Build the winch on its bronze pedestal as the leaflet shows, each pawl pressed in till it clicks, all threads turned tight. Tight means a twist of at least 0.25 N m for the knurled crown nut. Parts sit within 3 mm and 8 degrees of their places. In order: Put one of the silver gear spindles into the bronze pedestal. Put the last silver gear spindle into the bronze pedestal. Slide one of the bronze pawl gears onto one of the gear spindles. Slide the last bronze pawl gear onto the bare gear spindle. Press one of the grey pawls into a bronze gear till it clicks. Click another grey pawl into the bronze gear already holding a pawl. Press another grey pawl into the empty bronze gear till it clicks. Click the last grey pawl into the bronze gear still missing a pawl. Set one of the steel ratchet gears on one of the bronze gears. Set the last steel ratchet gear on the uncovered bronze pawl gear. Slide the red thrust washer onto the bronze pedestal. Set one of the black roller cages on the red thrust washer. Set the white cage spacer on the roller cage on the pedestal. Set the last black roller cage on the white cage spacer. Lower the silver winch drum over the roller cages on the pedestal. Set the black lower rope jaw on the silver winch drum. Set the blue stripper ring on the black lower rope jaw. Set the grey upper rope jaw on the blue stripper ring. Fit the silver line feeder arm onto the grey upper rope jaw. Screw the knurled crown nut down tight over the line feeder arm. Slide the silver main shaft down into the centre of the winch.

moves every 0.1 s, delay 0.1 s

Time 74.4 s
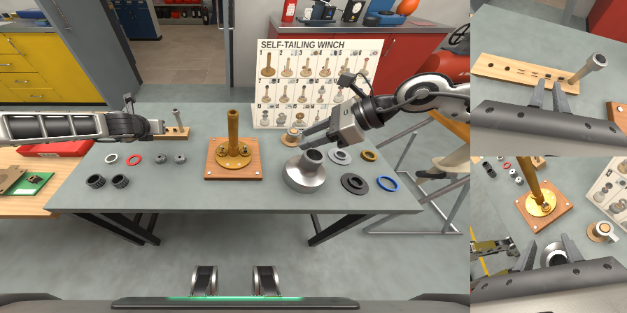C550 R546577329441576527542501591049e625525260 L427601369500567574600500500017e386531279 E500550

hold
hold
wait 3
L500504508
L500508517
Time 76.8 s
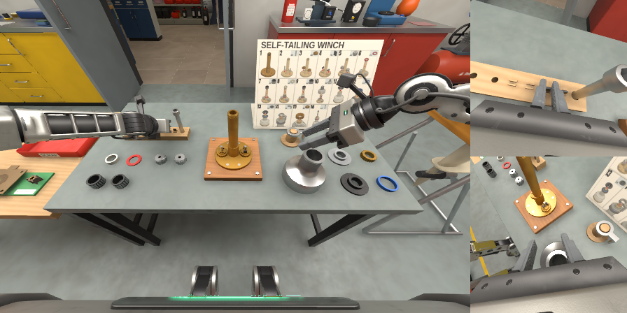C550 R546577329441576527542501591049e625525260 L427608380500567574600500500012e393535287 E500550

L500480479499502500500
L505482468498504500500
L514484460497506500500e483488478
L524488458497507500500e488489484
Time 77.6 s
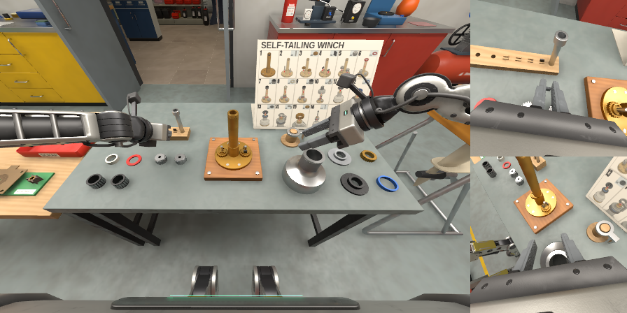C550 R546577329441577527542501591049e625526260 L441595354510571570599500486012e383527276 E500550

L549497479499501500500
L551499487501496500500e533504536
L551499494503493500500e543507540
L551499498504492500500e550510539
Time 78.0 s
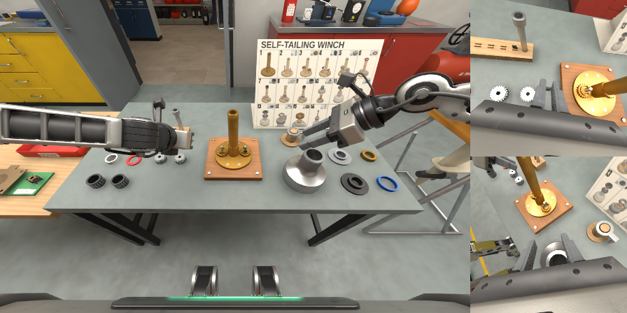C550 R546577329442577527542500591049e625526260 L462594345511572569599500485012e393527287 E500550

L550500500504491499500e553511534
L542503501503493499500e548510525
L530508501502495500500
L517510501
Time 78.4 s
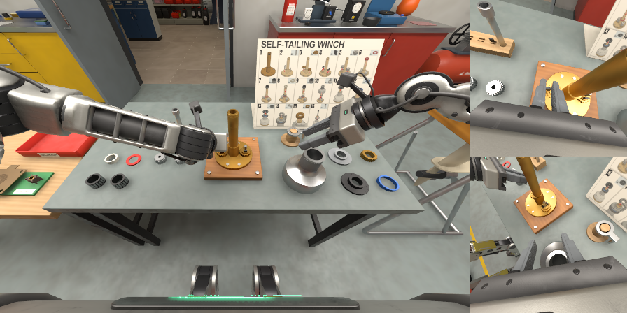C550 R546577329441577527542501591049e625526260 L483594345502568573600500497012e414531301 E500550

L507511500501499500500
L501509500
L499506500
L500503500
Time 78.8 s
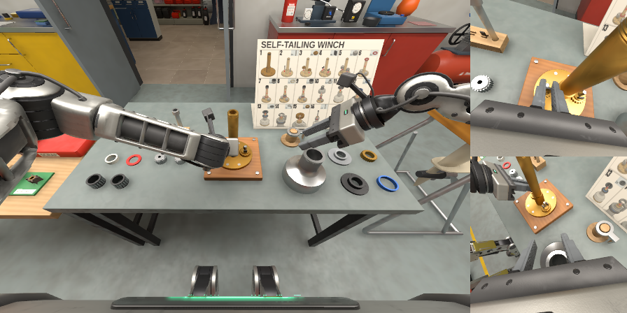C550 R546577329441576527542500591049e625526260 L488598345500567574600500500012e421535304 E500550

L500502500
hold
hold
hold
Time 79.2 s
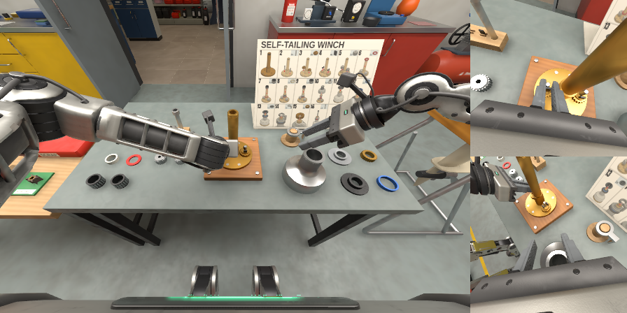C550 R546577329441576527542501591049e625526260 L488599345500567574600500499012e421536304 E500550

L500504500499500500500
L500507500498500501500
L500508500
L500506500499500501500
L500504500
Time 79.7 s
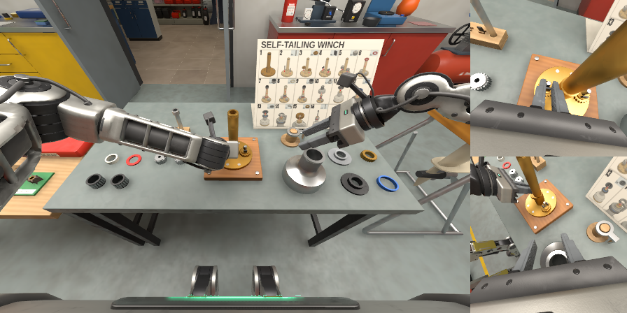C550 R546577329441576527542501591049e625526260 L488602345499568573600501500012e421537304 E500550

L500503500
L500502500
hold
hold
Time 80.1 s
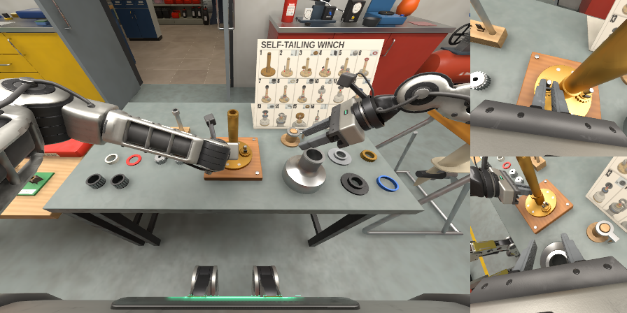C550 R546577329441576527542501591049e625526260 L488603345499569573600502500012e421538304 E500550

L500503500
L500506500
L500508500
L500511499
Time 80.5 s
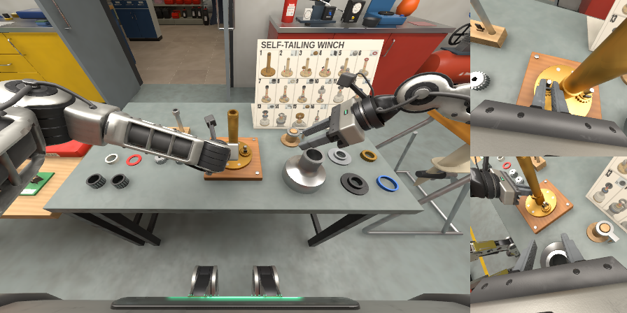C550 R546577329441576527542500591049e625526260 L488604345499568574600502500012e422538304 E500550

hold
hold
L500506499
L500503499
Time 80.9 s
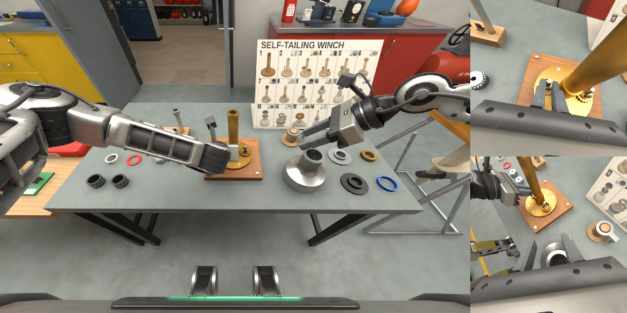C550 R546577329441576527542500591049e625526260 L488604346499567574600502500012e422539304 E500550

L500502499
hold
hold
L500502499499500500510
L500502499499500500505
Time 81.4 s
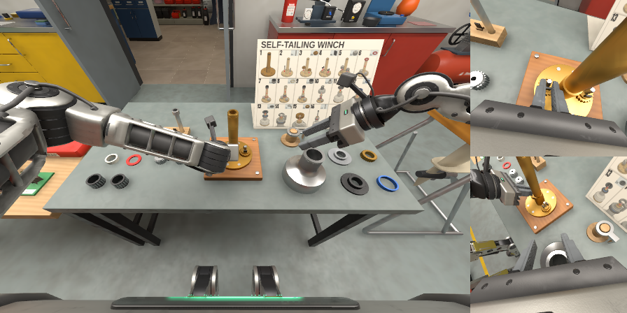C550 R546577329441576527542501591049e625526260 L488604345499568573600502500012e422539304 E500550

hold
hold
L499495497
L499486492e496490500
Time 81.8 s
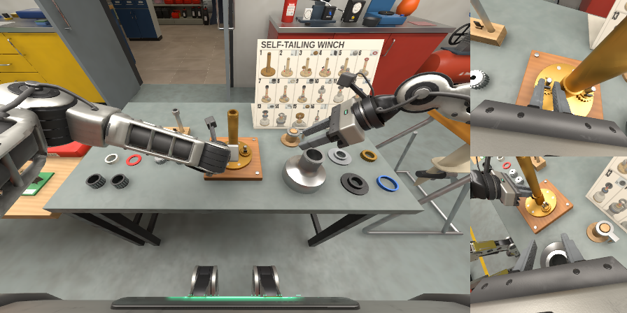C550 R546577329441576527542501591049e625526260 L488605345499568573600502500017e422539304 E500550

L498479487e495486500
L496478485500501500500e492487498
L487483490499502500500e480487494
L474490499499504499500e467487487
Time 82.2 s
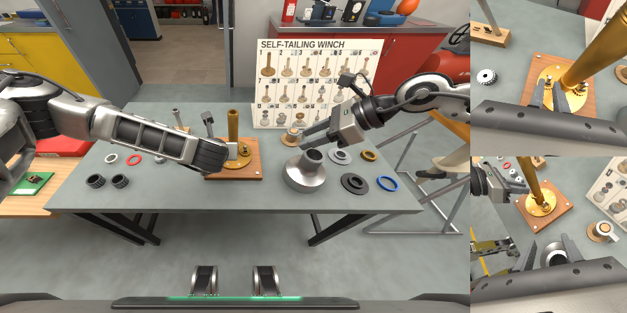C550 R546577329441576527542501591049e625526260 L487597340499569573600502499017e419535303 E500550

L462497504498507500500e454489478
L455497507497508500500e449489469
L451499510497509500500e450489463
L451500513497509499500e455490460
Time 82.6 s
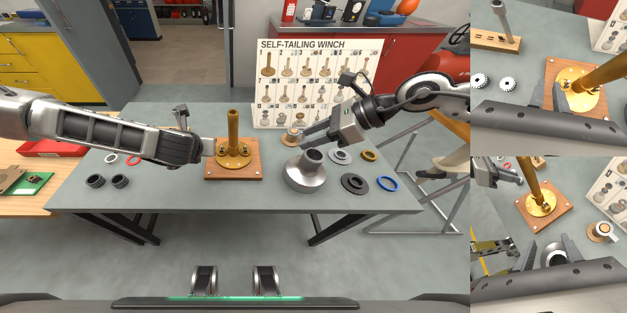C550 R546577329441576527542500591049e625526260 L472594341506571570599501490017e401529294 E500550

L453499518499505499500e466493465
L455499523502497499500e478499475
L458501530505491499500e488503486
L462503535507488500500
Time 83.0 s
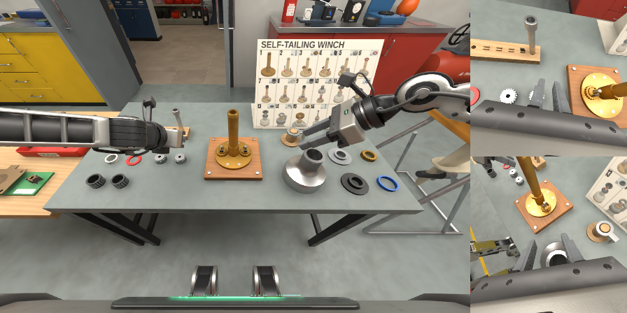C550 R546577329441576527542500591049e625526260 L451594348511571569599500484017e386526279 E500550

L469508537506489500500
L479514536504493500500
L488515529503496500500
L495512518
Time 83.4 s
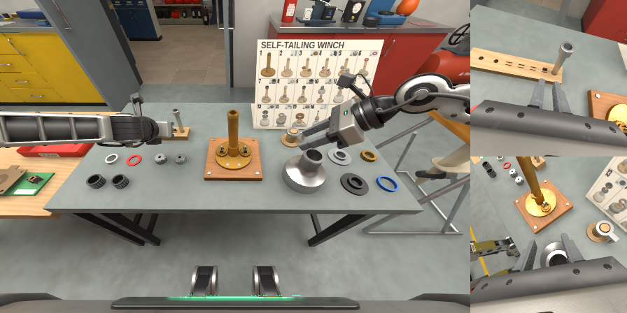C550 R546577329441576527542501591049e625526260 L437598364501565576600500498017e387530280 E500550

L499508509
L500505505
L501502503
hold
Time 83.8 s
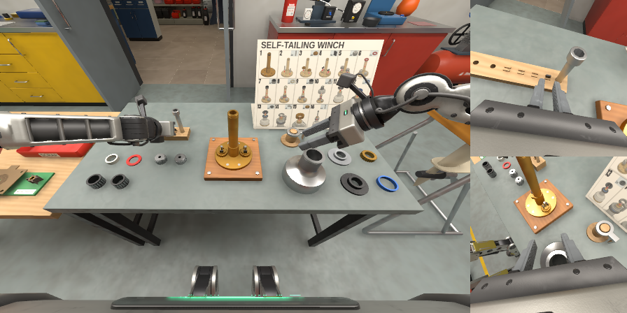C550 R546577329441576527542501591049e625526260 L436602370500564577600500500017e389533283 E500550

L500500500
hold
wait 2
L500504508e506497507
L500508516e510502510
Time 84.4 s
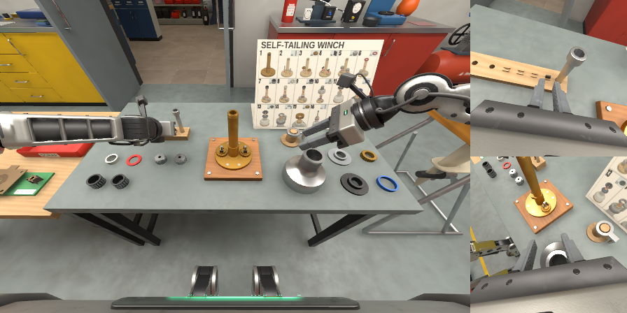C550 R546577329441576527542501591049e625526260 L436602370500564577600500500017e389533283 E500550

L500510519e512505512
Re500499500 L499512516
L500510512
L500506508
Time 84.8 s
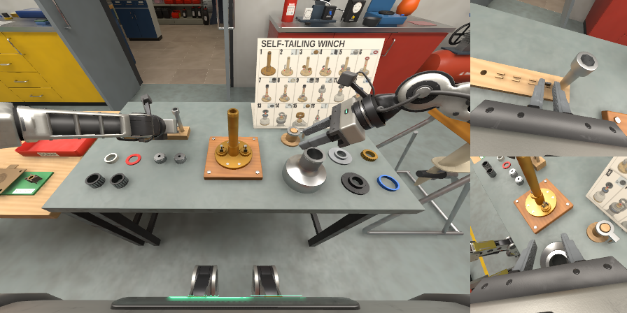C550 R546577329441576527542501591049e625525260 L435606378500564577600500500017e395534289 E500550

L500506504
L500503503
hold
hold
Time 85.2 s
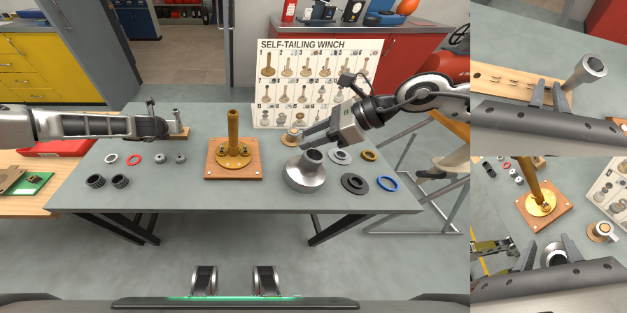C550 R546577329441576527542501591049e625525260 L435608380500564577600500500017e396535290 E500550

hold
L500501500500500500483
hold
hold
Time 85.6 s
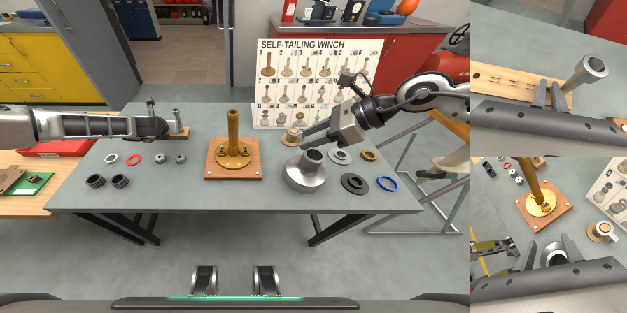C550 R546577329441576527542501591049e625525260 L435608380500564577600500500012e396536290 E500550

hold
L500495499
L500485498
L500478490499501500500
L501478477498504500500
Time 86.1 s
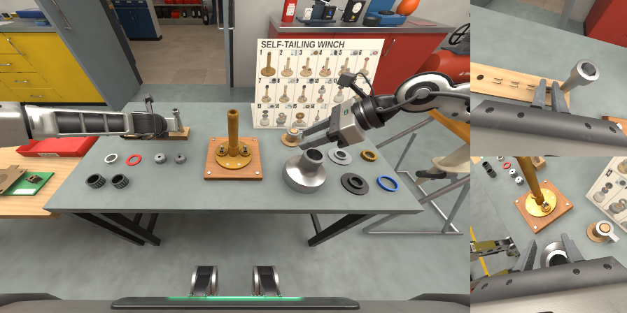C550 R546577329441576527542501591049e625525260 L436603378500565576600500499012e394532288 E500550

L505482465497506500500
Re500501500 L512485457496507500500e482486480
L522488454495508501500e488487485
L531492456495508501500e495491493
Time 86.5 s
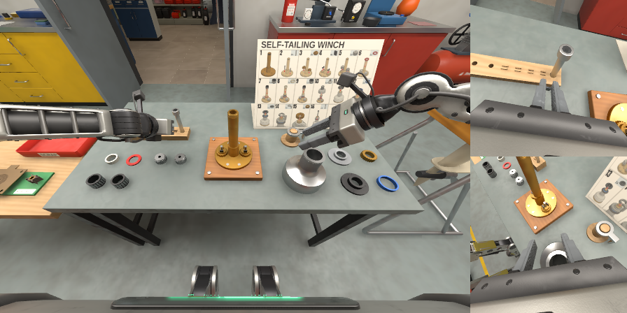C550 R546577329441576527542500591049e625526260 L439596363507568573600500491012e387528281 E500550

L538495462495507500500
L545495470497504500500
L550496481500500500500e527500529
L553498493503495500500
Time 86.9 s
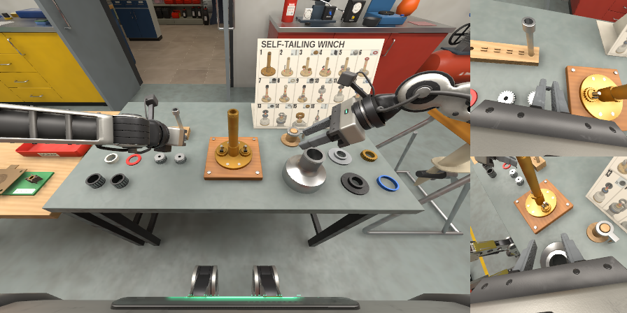C550 R546576329441576527542500591049e625526260 L460593347512571569599500483012e392525286 E500550

L554499502505491499500
L553500506506490499500e555514538
L546502507505492499500e553510529
Re500503500 L535506505504494500500e541511518
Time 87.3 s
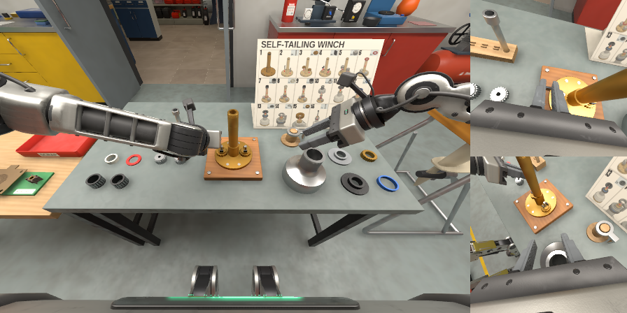C550 R546577329442577527542500591049e625526260 L480593348504566575600500495012e408529298 E500550

Re499497501 L521509503
L509511501501499500500
L502510501
L500507500
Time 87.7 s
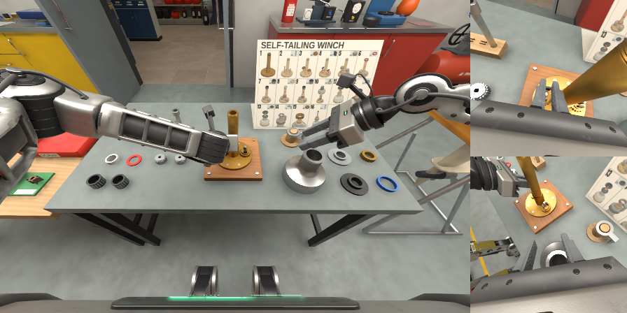C550 R546577329441576527542500591049e625526260 L488598350500564577600500500012e421534304 E500550

L500504500
hold
L500501500
hold
hold
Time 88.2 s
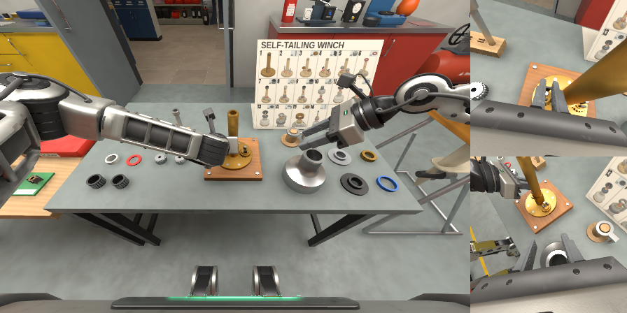C550 R546577329441576527542501591049e625526260 L488599350500564577600500500012e421536304 E500550

hold
L499504500500500499500
L499507500500500498500
L499508500
L500506500500500499500
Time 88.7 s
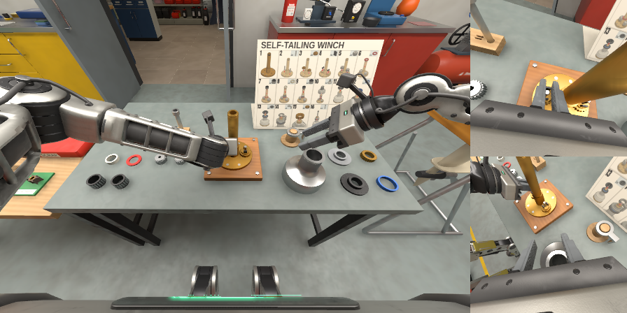C550 R546577329441576527542501591049e625526260 L488601350501564577600499500012e421537304 E500550

L500504500
L500503500
L500502500
hold
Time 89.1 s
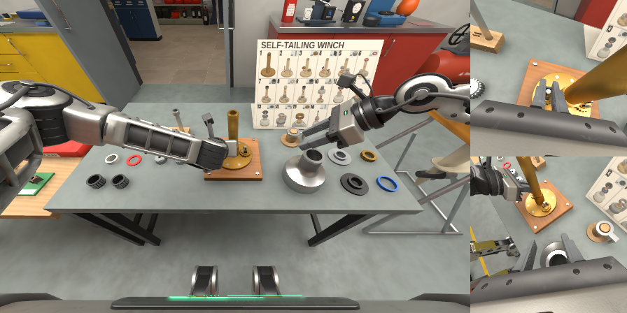C550 R546577329441576527542501591049e625526260 L487603350502564577600498500012e421539303 E500550

hold
L500503500
L500506500
L500508500
L500511499
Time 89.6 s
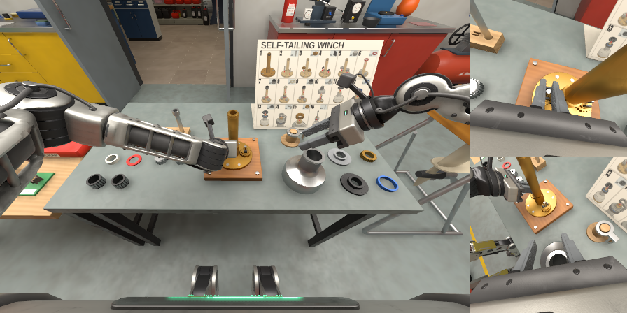C550 R546577329441576527542500591049e625526260 L488604350502564577600498500012e421539304 E500550

hold
hold
L500506499497500500500
L500503500
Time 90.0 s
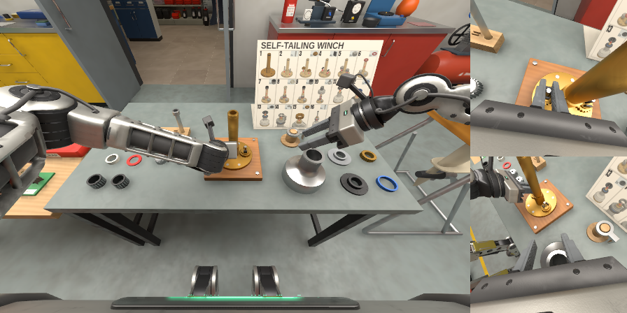C550 R546577329441576527542500591049e625526260 L488604350502563578600498500012e421540304 E500550

hold
L500502499
hold
hold
R489503498500500500505 L500502500499500500510
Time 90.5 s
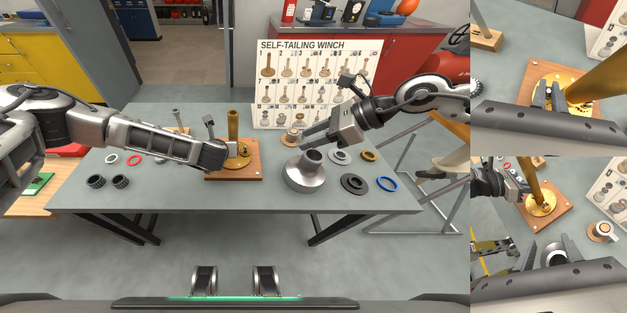C550 R546577329441576527542501591049e625526260 L488604350502564577600498500012e421540303 E500550

R477507495 L500501500499500500505
R464511493500501500500 L500492499e500493501
R456513492500502500500 L501482498e498487501
R451514490 L499478493e496485500
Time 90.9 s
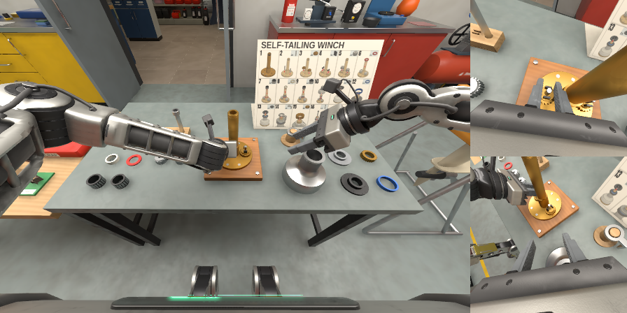C550 R537580327442576527543500590054e623525265 L488603350502565576600498500022e421538303 E500550

R450514489501501500500 L495481488500501500500
R451514489500502500500e471498539 L487489489499505501500
R451513491 L478496492499509501500
R449512492500502500500 L468501495498514501500
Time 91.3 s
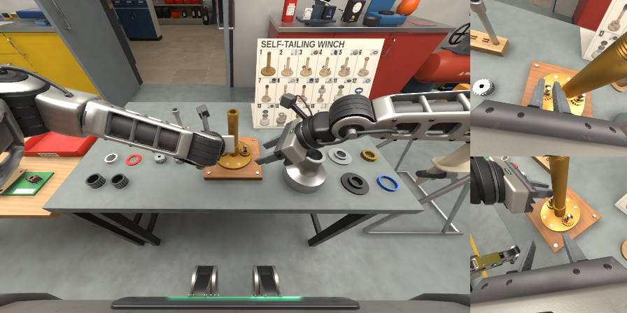C550 R515586323443577529545500589054e612524282 L485595345504565576600498496017e416532302 E500550

R449511493 L462503495497517502500
R449509495e456514532 L459503495498518502500
R450509498500502500500e453513528 L459503495498517502500e451497456
R450509505e452514523 L459503495497517502500e456504451
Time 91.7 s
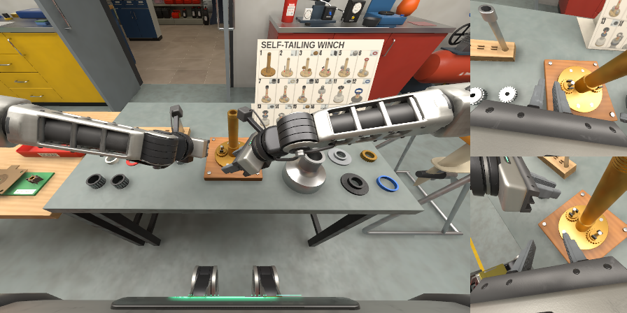C550 R493591319443577529546500589054e594530298 L469596343520568571596500473017e395528289 E500550

R452510513500502501500e452512518 L459504495497518502500e463504451
R458510522 L460504496497517502500
R464510528501501500500 L462503496497517502500e482491466
R471510527501501500500 L468502497498515501500
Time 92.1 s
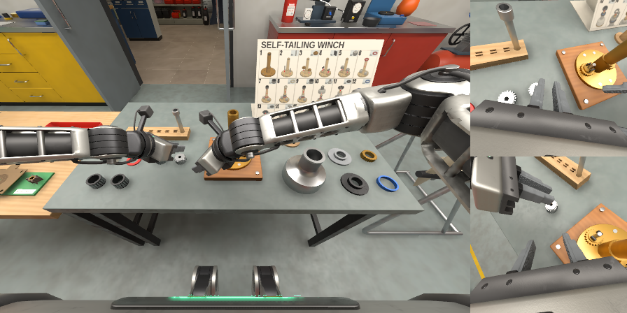C550 R470596326444577531549500587054e569535307 L449598341536572559585501447017e377527266 E500550

R477510522500501500500 L473502497499512501500
R481509520 L476501498499510502500e494497485
R484509517 L475502497499511502500e493506483
R487511512 L472503496498512501500e494510484
